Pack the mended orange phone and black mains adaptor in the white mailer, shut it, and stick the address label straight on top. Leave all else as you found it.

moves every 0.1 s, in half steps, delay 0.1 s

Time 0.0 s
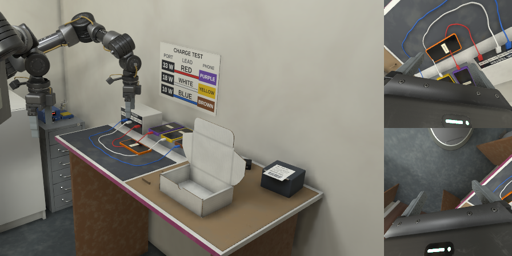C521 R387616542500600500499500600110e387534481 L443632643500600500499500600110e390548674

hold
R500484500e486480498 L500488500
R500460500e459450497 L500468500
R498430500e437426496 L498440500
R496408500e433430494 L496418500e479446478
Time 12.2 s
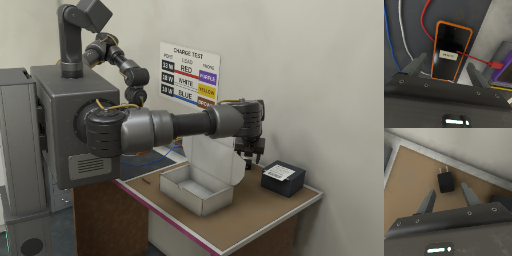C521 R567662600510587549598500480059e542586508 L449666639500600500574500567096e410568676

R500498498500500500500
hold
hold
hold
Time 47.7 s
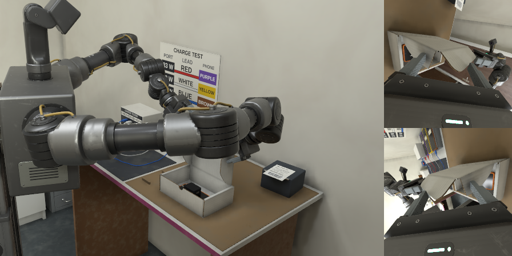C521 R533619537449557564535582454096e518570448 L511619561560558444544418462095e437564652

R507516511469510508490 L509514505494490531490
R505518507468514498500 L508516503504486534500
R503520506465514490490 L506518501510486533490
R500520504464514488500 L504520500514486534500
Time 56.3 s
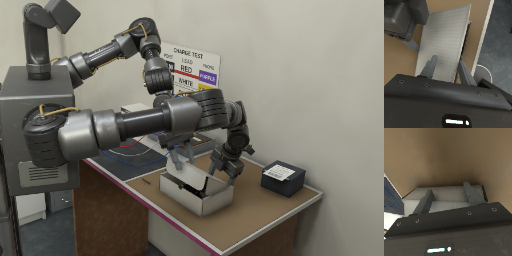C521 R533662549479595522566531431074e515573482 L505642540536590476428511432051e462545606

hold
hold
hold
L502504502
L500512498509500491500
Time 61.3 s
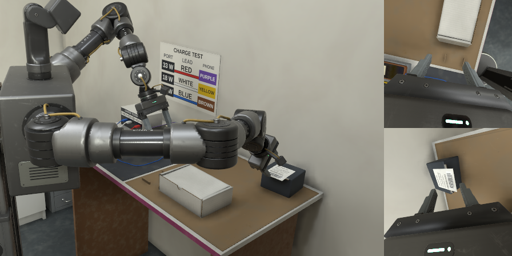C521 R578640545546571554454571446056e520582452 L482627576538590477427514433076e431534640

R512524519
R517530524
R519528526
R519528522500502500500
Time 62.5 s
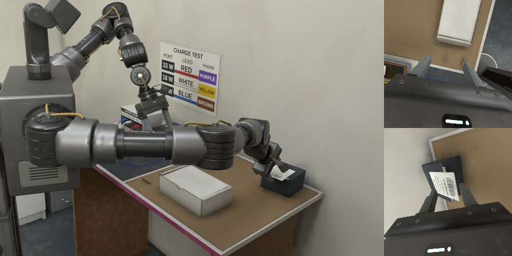C521 R583649552546571553453570446033e520588462 L482627576538590477427514433076e431534640

R500500500500500500461
hold
hold
hold
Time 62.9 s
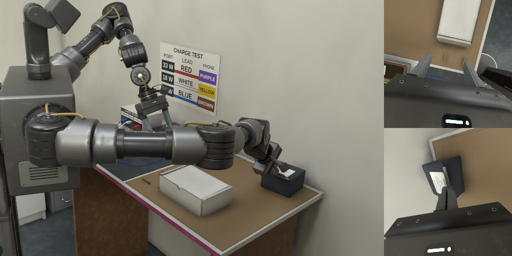C521 R583649553546571554454571447000e520588462 L482628576538590477427514433076e431534640

hold
hold
hold
R500480500
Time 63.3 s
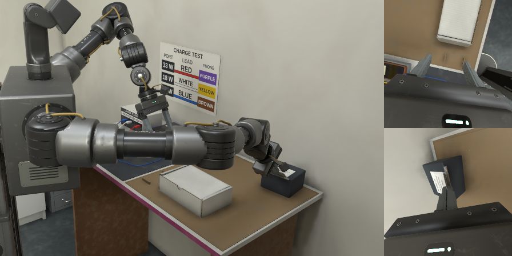C521 R583649553547570554454571447000e520588462 L482628576538590477427514433076e431534640

R502458502
R504438503
R503436508
R501436508e495456507
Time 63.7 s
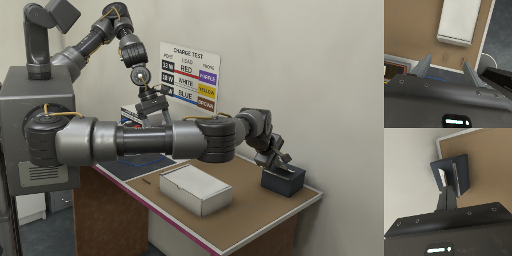C521 R584638553546571553454571447000e520582464 L482627576538590477427514433076e431534640

R495446505
R467462496500502500500
R434482488500504500500
R409496481500504500500
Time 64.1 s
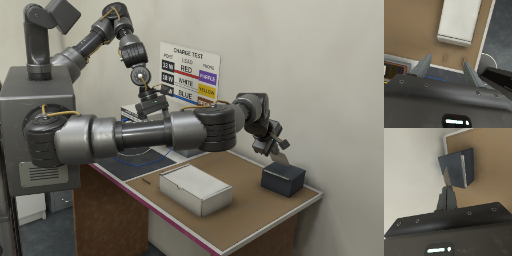C521 R577630553547571553453571447000e519576460 L482628576538590477427514433076e431535640

R397504479500504500500
R389508480500506500500e500492464
R389508480500506500500e497484474
R387508480500504502500
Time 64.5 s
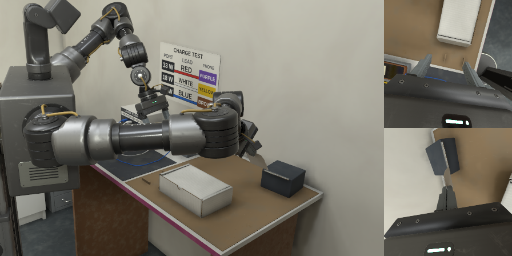C521 R552631548550570551451571450000e519574452 L482628576538590477427514433076e431534640

R389510480498504502500
R389508480498506502500
R389508480500506500500
R387508482500504500500e490448552
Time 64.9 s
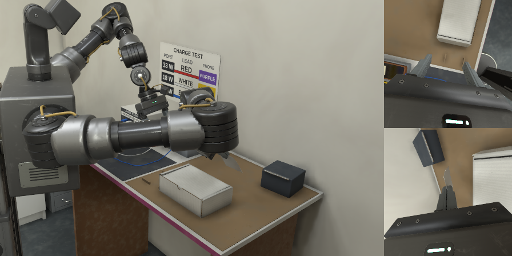C521 R529633543551570549449571452000e519571454 L482627576538590477427514433076e431535640

R391510483498504500500e477412577
R411508485498504502500e468404581
R436506488498504502500e468424568
R465504492e477456543
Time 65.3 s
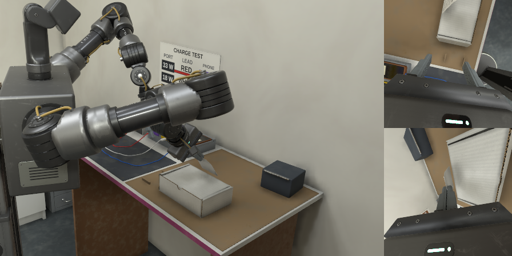C521 R512634541552570548448571453000e513554469 L481627576538590477427514433076e431534640

R489502495
hold
hold
hold
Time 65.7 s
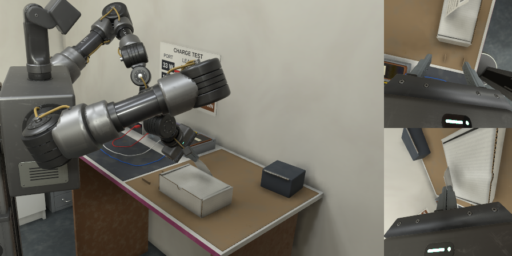C521 R512634540552571547447571453000e512552470 L482627576538590477427514433076e431535640

R498510500
R500518500
R502522500
R502522498
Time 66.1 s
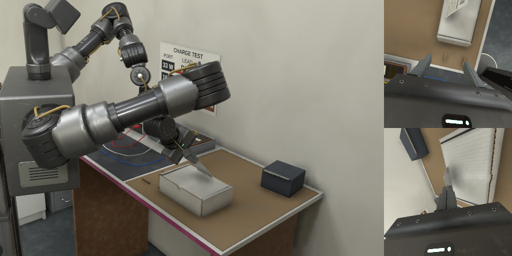C521 R512638540552571547447570453000e513555471 L482627576538590477427514433076e431535640

R493522493
R484520488e495494521
R482520486500500498500e490484530
R484524486e492494529
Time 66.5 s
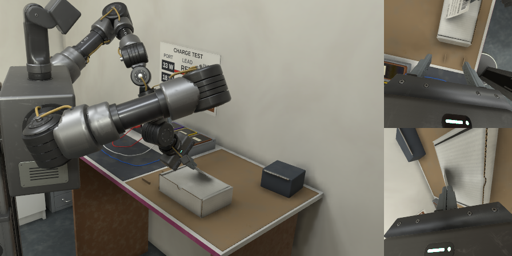C521 R510642538553571547448571453000e512555475 L482627576538590477427514433076e431534640

R486530488e499510524
R489532489
R491532489
R491530493500500500516 L500500500
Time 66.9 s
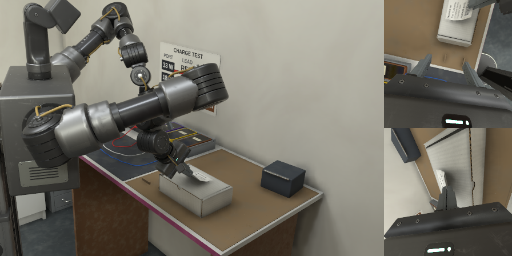C521 R507648536553571547448571453000e512558480 L482628576538590477427514433076e431534640

R494510497
R498492498
hold
hold
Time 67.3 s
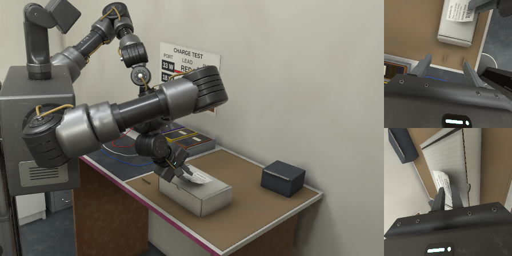C521 R507649535553571547448571453016e512559481 L482627576538590477427514433076e431534640

hold
hold
R491488493
R482476486500500500503
R484476486497500504500
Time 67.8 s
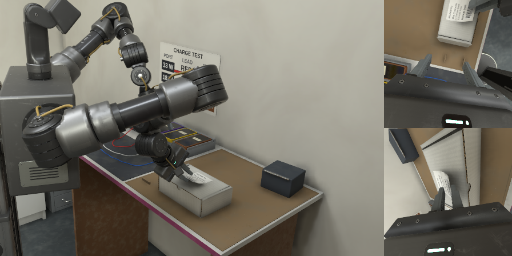C521 R505646534553571548448571453018e510555483 L482628576538590477427514433076e431534640

R493484493493500507509
R506492503486500514500
R516500512481500523510
R520502516477500527500
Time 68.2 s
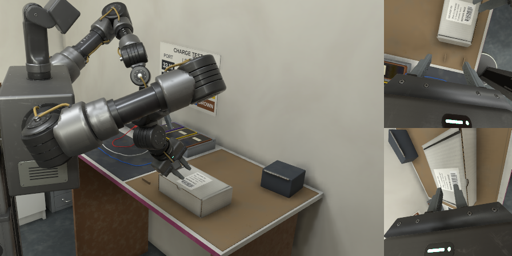C521 R506644534545580540441561446037e512553474 L482627576538590477427514433076e431534640

R518502518477500527503
R519504520477500527500
R519510520475500527500
R520516518475500527500
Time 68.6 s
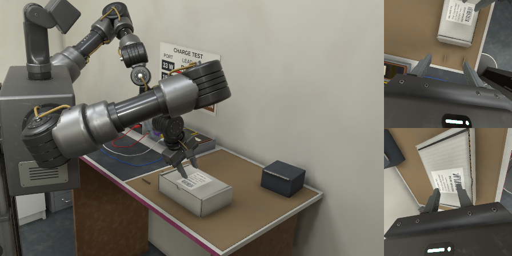C521 R509645538530591527432541439040e513554471 L482627576538590477427514433076e431534640

R518520516477500527500
R518520516477500527500e495510541
R518520516477500525500
R514518514482500518500
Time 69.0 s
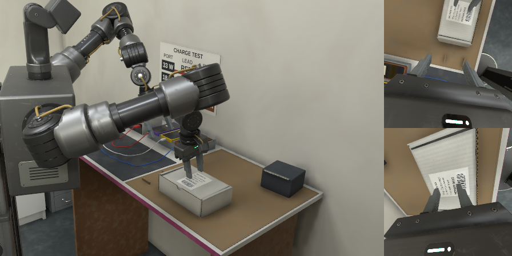C521 R513649541511599510427515434040e512556480 L482627576538590477427514433076e431534640

R509522509488500514500
R504528503493500507500
R502532500
R500520500500500500500
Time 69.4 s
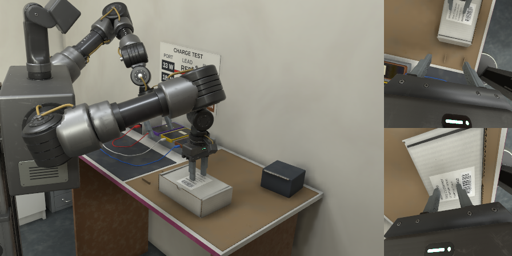C521 R515654543503600502426503433040e512561485 L482627576538590477427514433076e431534640

R500510500
R500498500
R496486497
R482484484
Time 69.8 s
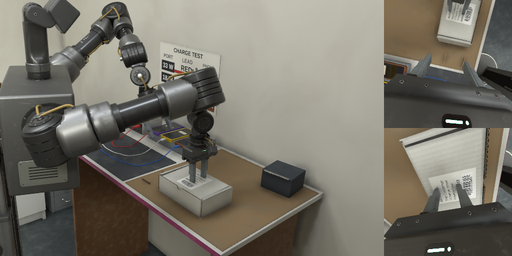C521 R515654543503600502426503433040e511560485 L482628576538590477427514433076e431535640

R468490470
R475504475
R489514489
R498520500
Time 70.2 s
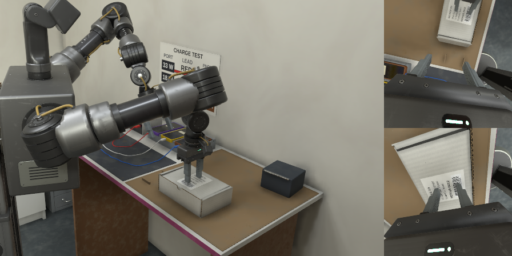C521 R510653538503600502426504433040e513560481 L481627576538590477427514433076e431534640

R500518502
hold
hold
hold
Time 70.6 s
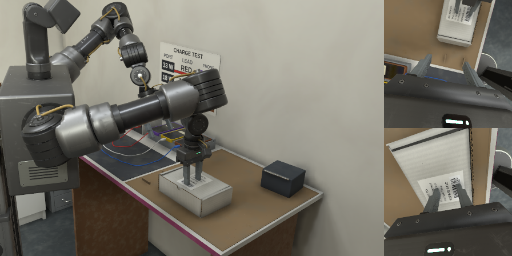C521 R511655539503600502426504433040e513561481 L481627576538590477427514433076e431534640

hold
R502488500
R505464495500500500509
R518442482e492454471
R532434464500500500524
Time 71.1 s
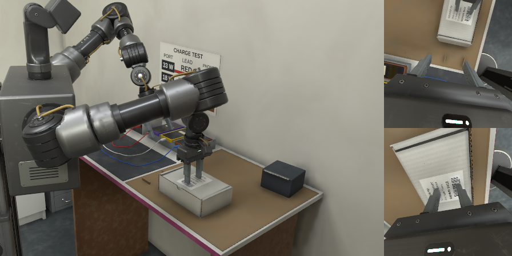C521 R512650538503600502426503433044e512556478 L482628576538590477427514433076e431534640

R547438444
R560448432500500500515
R567454425
R569454425500500500515
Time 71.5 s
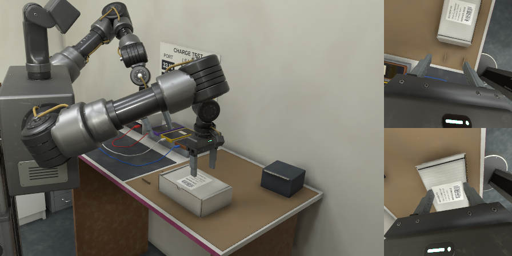C521 R522638526503600502426504433079e512549465 L482627576538590477427514433076e431534640

R567454427e490472439
R562456430500500500508e488474449
R549464443
R537474459
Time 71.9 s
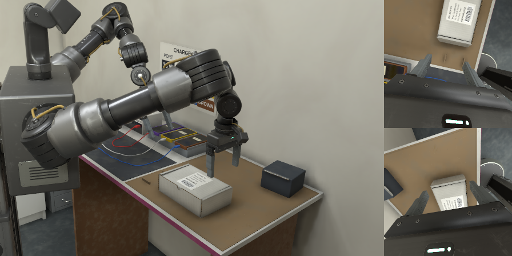C521 R535629511503600503426504433101e510544453 L482627576538590477427514433076e431535640

R520486479
R505494493
hold
R500500500
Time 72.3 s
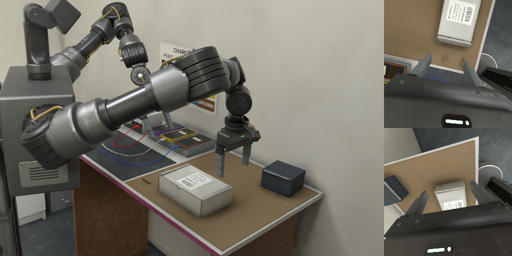C521 R539626507503600502426504433101e509543452 L482627576538590477427514433076e431535640

hold
hold
hold
hold
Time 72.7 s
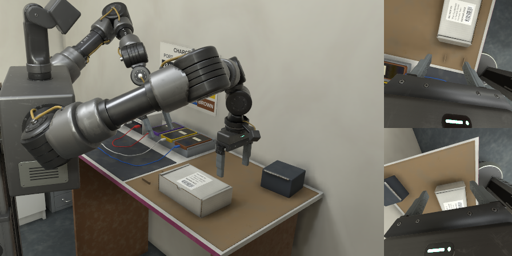C521 R539626507503600502426504433101e509543452 L482627576538590477427514433076e431535640

hold
hold
hold
hold
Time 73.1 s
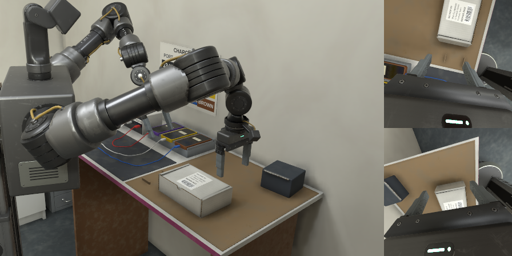C521 R539626507503600502426504433101e509543452 L482627576538590477427514433076e431535640

hold
hold
